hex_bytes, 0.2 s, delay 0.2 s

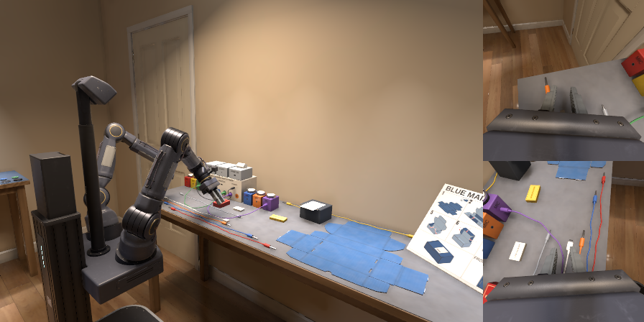R -101 466 1297, 59 77 -25, -39 1 -92, 24. L -497 475 1633, -38 71 60, 85 1 53, 26. Base. Camera 560, 0 20 98, 100 -1 0

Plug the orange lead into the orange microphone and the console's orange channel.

7FB8988D57157FA929C0F7C278A86C9038146F2C09800800800
